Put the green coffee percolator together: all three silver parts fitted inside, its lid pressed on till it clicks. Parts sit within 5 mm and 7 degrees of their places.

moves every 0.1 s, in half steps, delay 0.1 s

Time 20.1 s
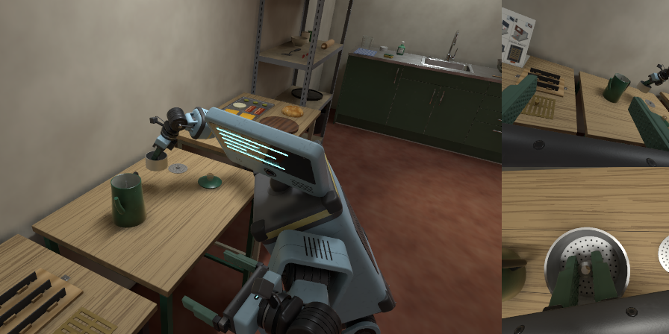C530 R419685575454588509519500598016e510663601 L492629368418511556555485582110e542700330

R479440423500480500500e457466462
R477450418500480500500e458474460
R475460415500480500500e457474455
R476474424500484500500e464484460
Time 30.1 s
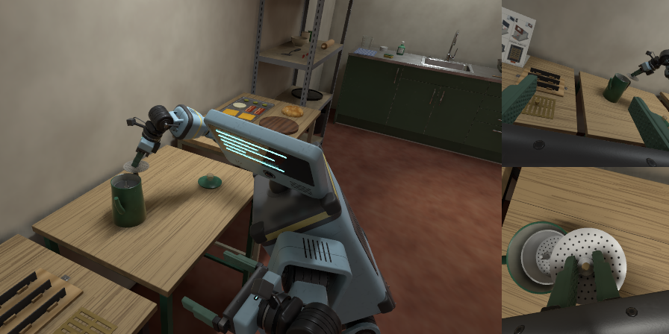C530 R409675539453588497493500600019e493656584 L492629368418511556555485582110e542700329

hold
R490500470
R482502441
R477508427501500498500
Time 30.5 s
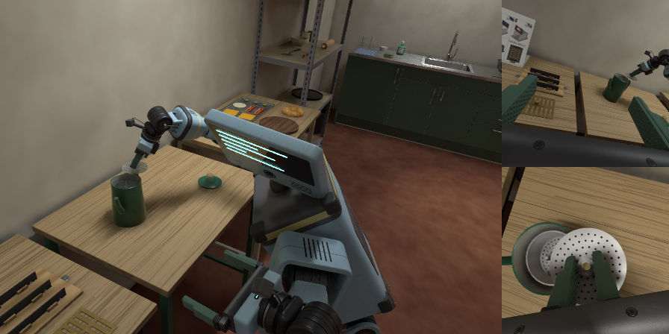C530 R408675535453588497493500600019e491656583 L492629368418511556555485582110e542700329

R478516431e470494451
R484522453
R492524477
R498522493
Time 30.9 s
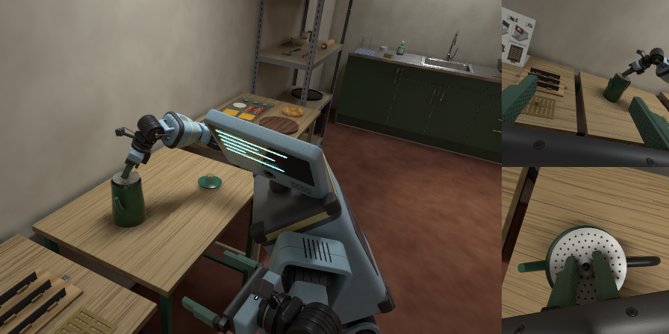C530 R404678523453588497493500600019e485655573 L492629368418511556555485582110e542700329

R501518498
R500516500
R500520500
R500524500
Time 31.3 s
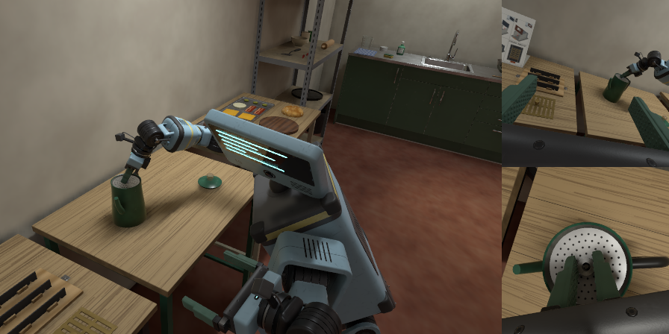C530 R404683522453588497493500600019e485657574 L492629368418511556555485582110e542700329

R500524500
R500514500
hold
hold
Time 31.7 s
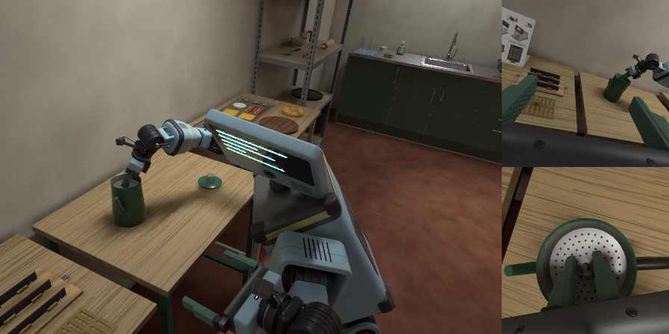C530 R404686522453588497493500600019e485659574 L492629368418511556555485582110e542700329

R500502500500500500515
hold
hold
hold
R503482503500502500500
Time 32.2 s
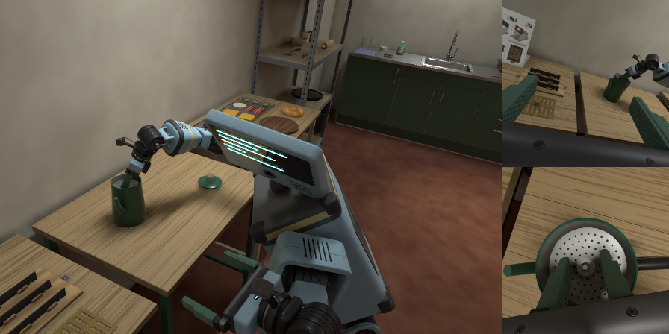C530 R404687522453588497493500600034e485660574 L492629368418511556555485582110e542700329

R508450507500504500500
R526440526498510499500
R555460552499518497500
R574486574499522497524
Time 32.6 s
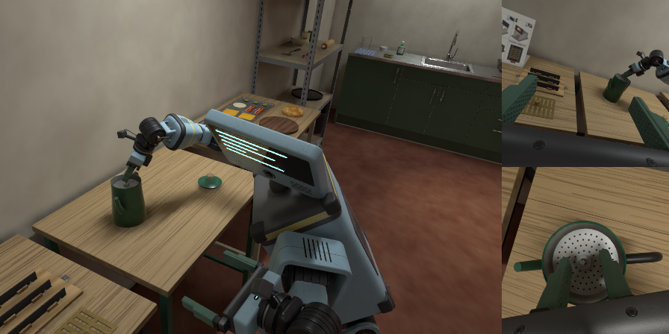C530 R407679525453588498497500600034e486656576 L492629368418511556555485582110e542700329

R581506579499522497500
R581520577499522497500
R581526577501522496500e568512568
R583528578501522496500e573512565
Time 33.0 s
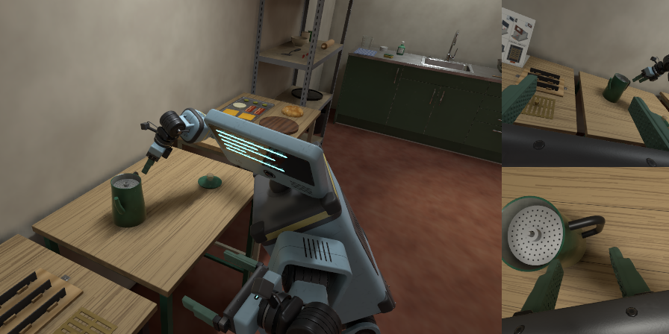C530 R425679543455589506515501599058e502658594 L492629368418511556555485582110e542700329

R583530578499522497500e577516561
R579534577499522497500e581518556
R579534577500522496500
R580534575500522496500
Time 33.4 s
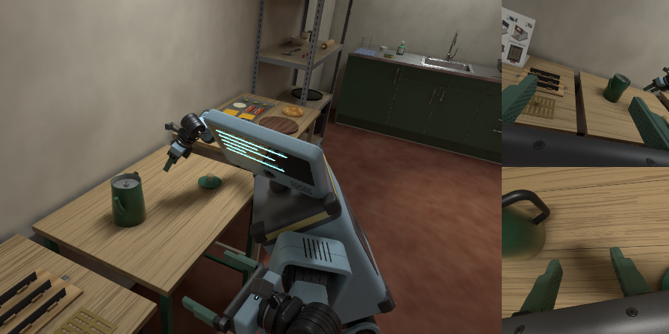C530 R441685558457589512530501596058e515661604 L492629368418511556555485582110e542700329

R580536575500522496500
R580536575499524497500
R578538574499524497500
R578538574499522497500
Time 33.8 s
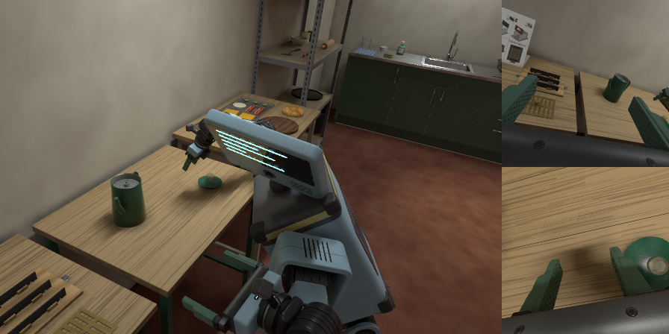C530 R458693574462590519545501589058e535665613 L492629368418511556555485582110e542700329

R578538574499522497500
R572536569501520498500
R561532558501518498500
R543522538499512497500
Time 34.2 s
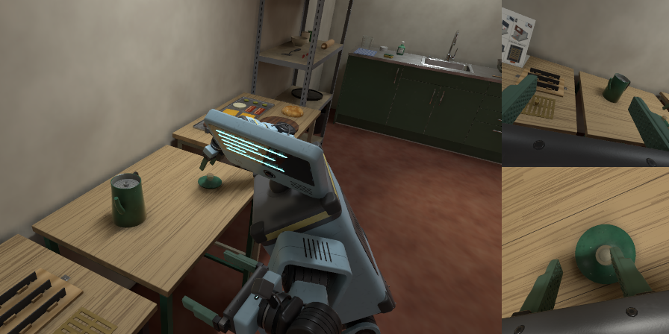C530 R474701590466591524559501581058e558667616 L492629368418511556555485582110e542700329

R519510516
R505502504501502498500
hold
hold
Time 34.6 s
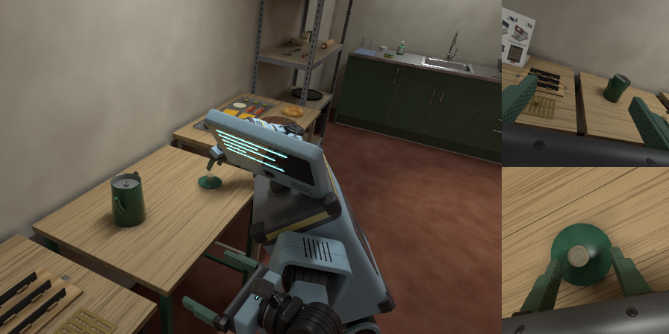C530 R480704595469591526564500577058e566667615 L492629368418511556555485582110e542700329

R490526494
R483552489
R481560493
R485554500
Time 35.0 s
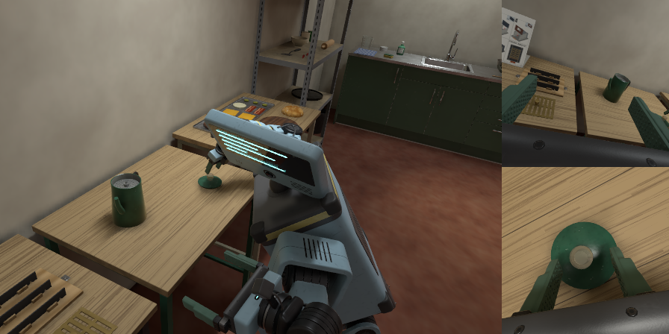C530 R478709594469591526564500577058e564667615 L492629368418511556555485582110e542700329

R490540505
R494526504
R497512501
R500504500
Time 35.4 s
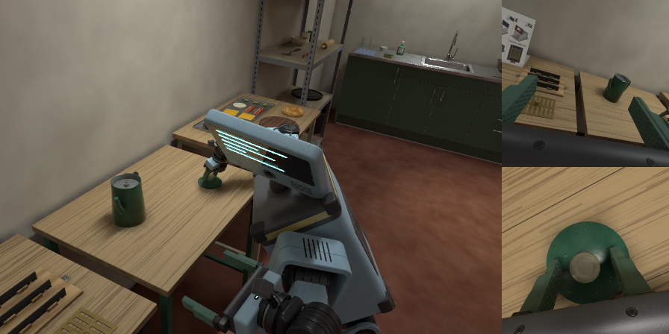C530 R476718595469591526564500577058e562667615 L492629368418511556555485582110e542700329

hold
R500500500500500500460
R500500500500500500460
R500500500500500500460
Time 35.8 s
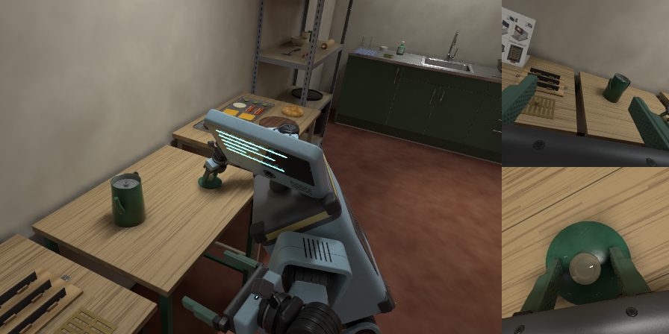C530 R476719594469591526564500577050e562667615 L492629368418511556555485582110e542700329

R499500502500500500465
hold
hold
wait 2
R492468493500494500500
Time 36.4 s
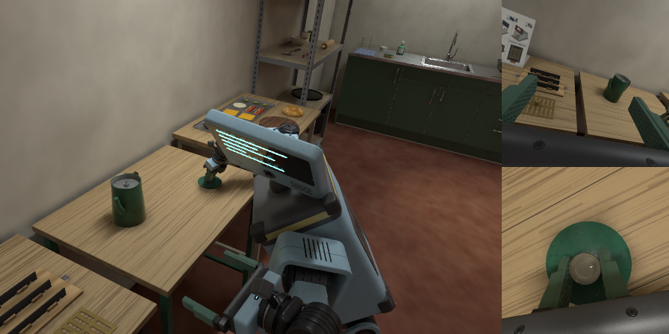C530 R475719595469591526564500577031e562667615 L492629368418511556555485582110e542700329

R481434482500488500500
R465418465500482500500
R451420450500480500500
R442424440500478500500
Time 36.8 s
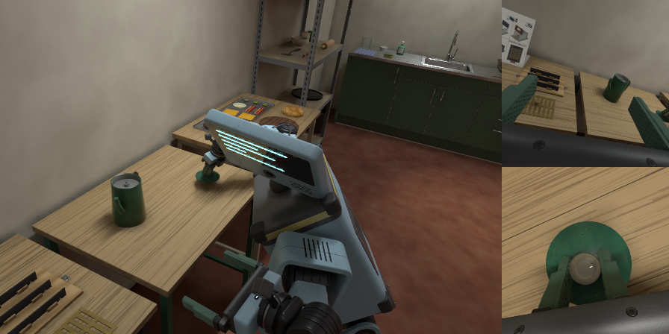C530 R472707591467591523557500582031e557667616 L492629368418511556555485582110e542700329

R437430436500478500500e406486489 Le500502500
R433436435500478500500e404480482
R431440434500480500500e403478474
R431446430500478500500e410476467
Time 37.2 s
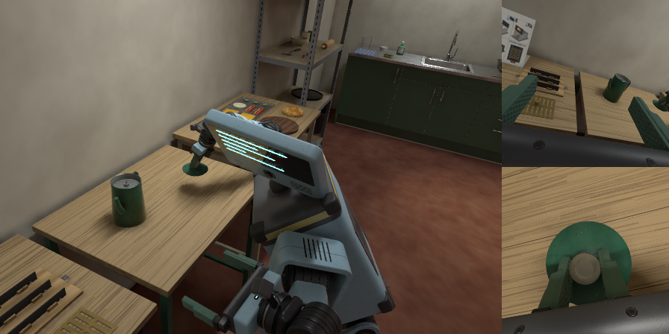C530 R458692577464591518543500590031e537665613 L492629368418511556555485582110e542700329

R429448429499478502500
R429450429499478502500
R427452428500478500500
R426458426500478500500
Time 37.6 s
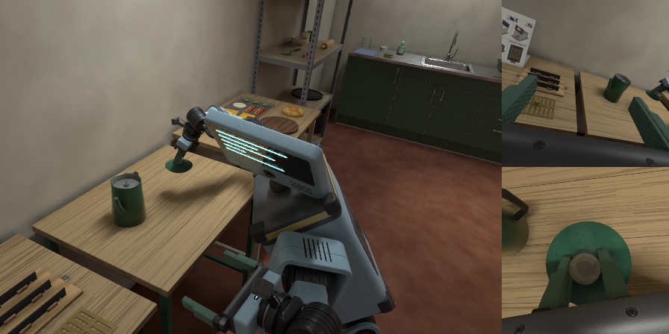C530 R443680562461592511528500596031e517659605 L492629368418511556555485582110e542700329

R427462424501480503500
R427468424501480503500
R423472422499478502500
R423482422499478502500e440478429
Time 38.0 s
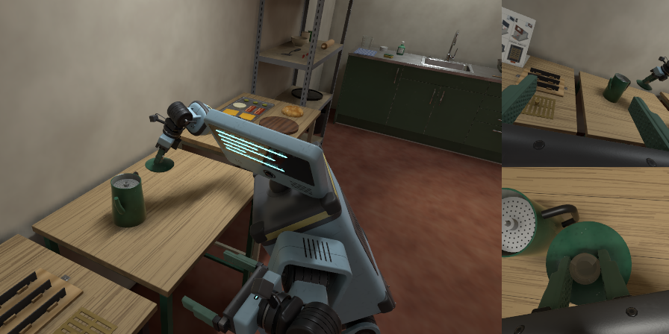C530 R428672546460592506513499599031e500654592 L492629368418511556555485582110e542700329

R424494425499478502500e448482430
R435508436499482502500
R449520450500486500500
R472516472500492500500
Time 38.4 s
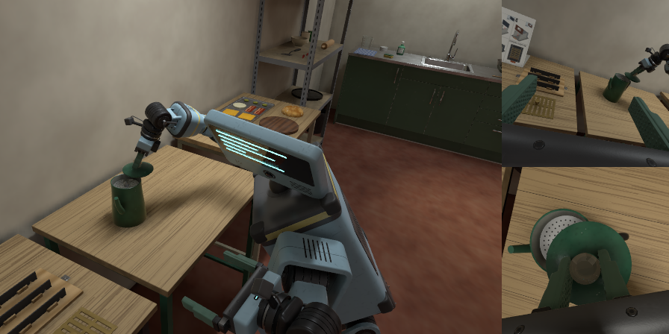C530 R412671530460592499497500600031e488651577 L492629368418511556555485582110e542700329

hold
R499500502
hold
R498500499
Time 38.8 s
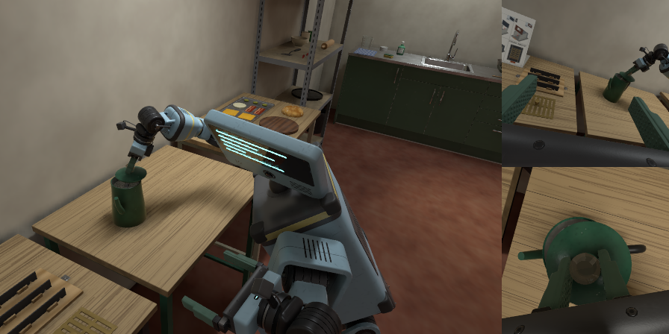C530 R408673526460592497493500600031e486652573 L492629368418511556555485582110e542700329

R489502489
R480504479
R481508482
R489510489
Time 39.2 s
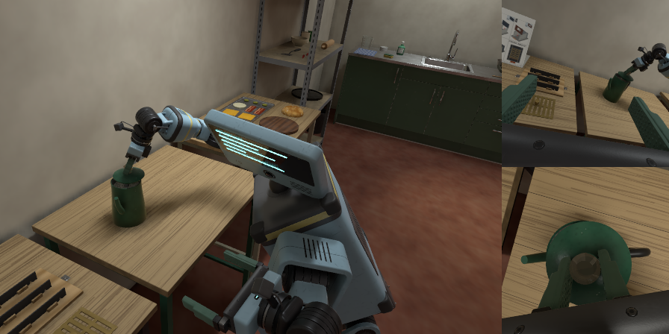C530 R406673524460592497493500600031e484652570 L492629368418511556555485582110e542700329

R495512496499500502500
R498512499
R500510500
R500510500
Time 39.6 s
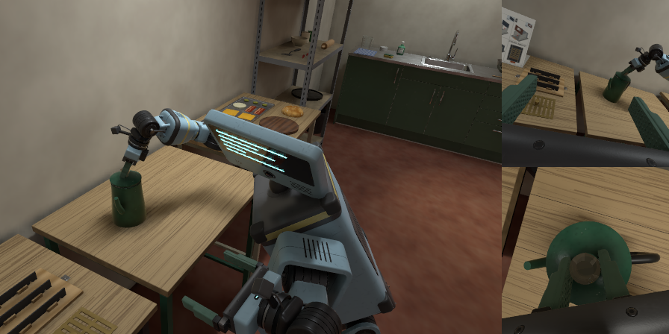C530 R404676522459591497493500600031e483653569 L492629368418511556555485582110e542700329

hold
R502502501
hold
hold
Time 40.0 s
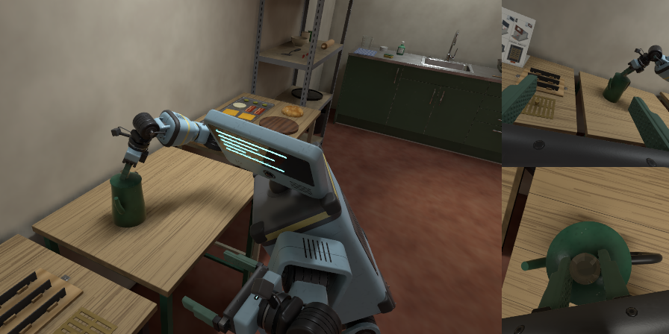C530 R404677522459591497493500600031e483654570 L492629368418511556555485582110e542700329

hold
R500504500
R500508500
R500512500
R500516500
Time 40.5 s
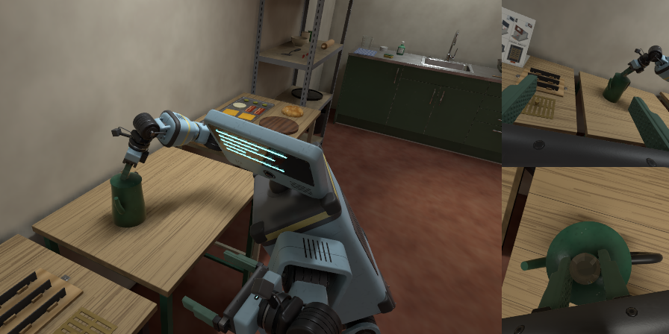C530 R405678522459591497493500600031e483654570 L492629368418511556555485582110e542700329

R499522502
R499526502
R499530502
R499536502
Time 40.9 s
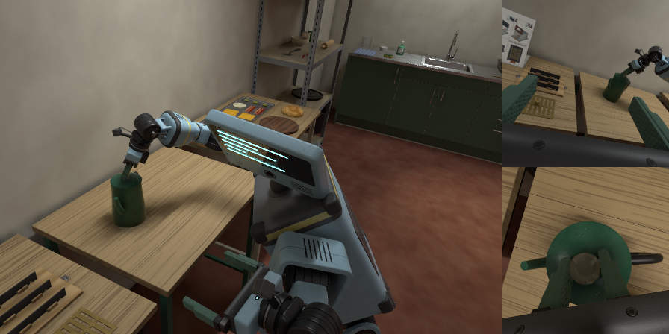C530 R405678522458591497493500600031e484654571 L492629368418511556555485582110e542700329

R499540502
R499544502
R499550502
R499554502
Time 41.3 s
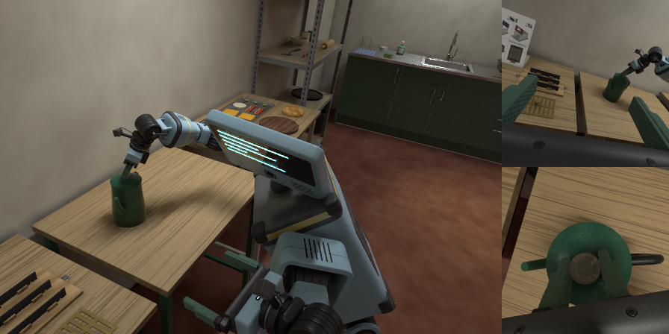C530 R404678522457590497493500600031e484655571 L492629368418511556555485582110e542700329

R495502502501500498500
hold
R497502501
hold
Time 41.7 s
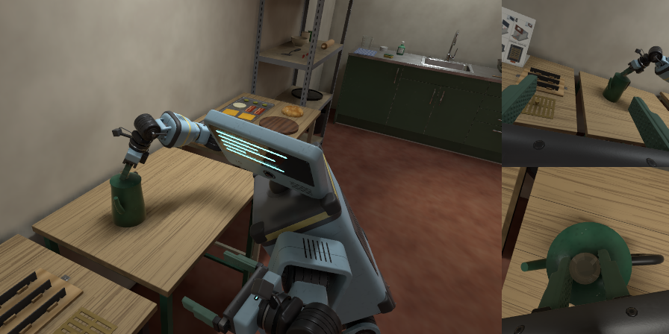C530 R404678522457590497493500600031e484654571 L492629368418511556555485582110e542700329

hold
hold
R500500500
R500496500
hold
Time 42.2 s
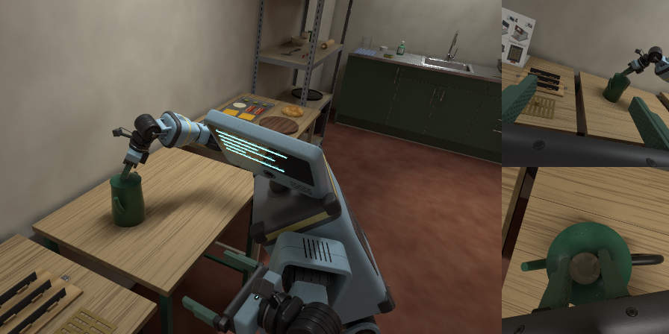C530 R404678522457590497493500600031e484655571 L492629368418511556555485582110e542700329

hold
R500496500500500500515
hold
hold
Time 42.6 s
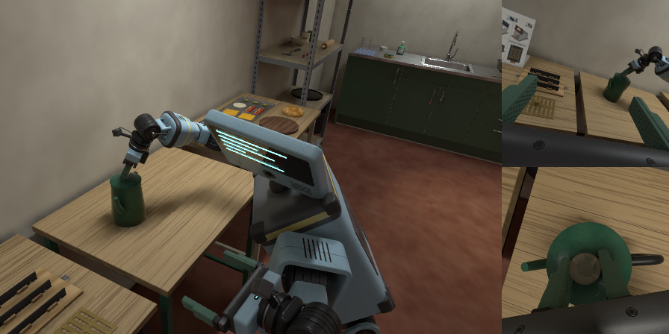C530 R404677522457590497493500600039e484654571 L492629368418511556555485582110e542700329

hold
R502486501
R504458500
R509430499
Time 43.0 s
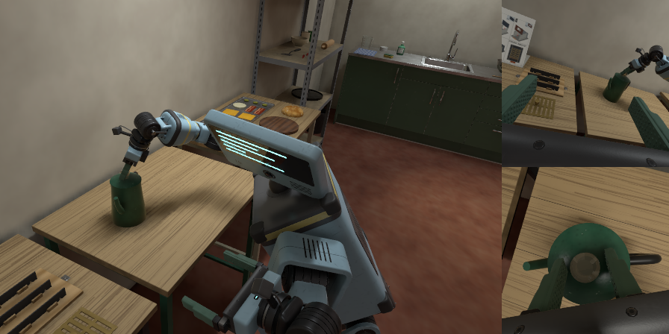C530 R404675522457590497493500600046e484654570 L492629368418511556555485582110e542700329

R514416501
R516412502500500500512
R514418501
R510442502
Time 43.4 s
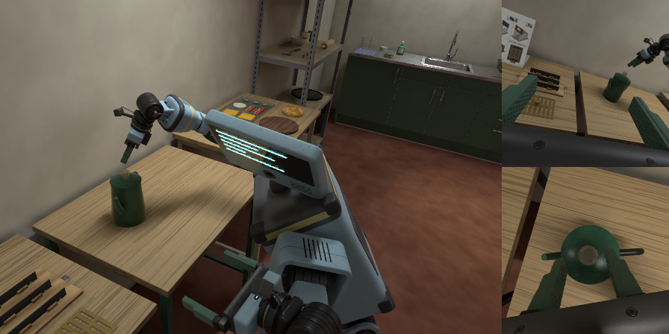C530 R407657523457590497493500600054e484645567 L492629368418511556555485582110e542700329

R504474500
hold
hold
hold
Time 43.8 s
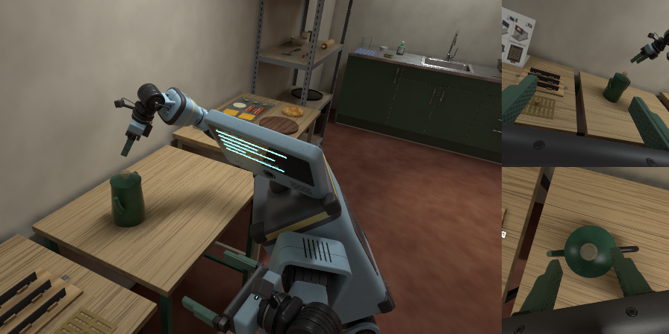C530 R408652523457590497493500600058e485641565 L492629368418511556555485582110e542700329

hold
hold
hold
hold
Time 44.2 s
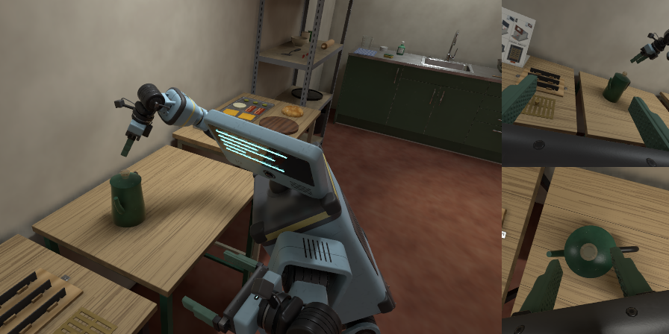C530 R408652523457590497493500600058e485641565 L492629368418511556555485582110e542700329

hold
hold
hold
hold
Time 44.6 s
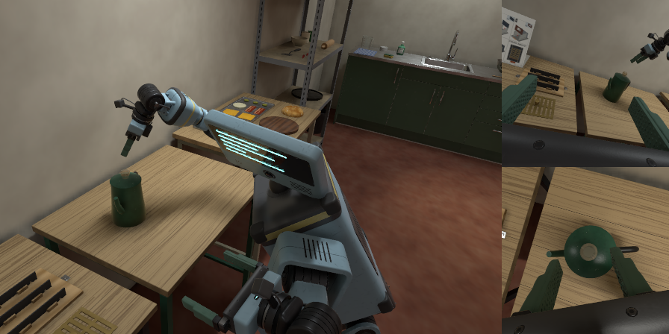C530 R408652523457590497493500600058e485641565 L492629368418511556555485582110e542700329

done
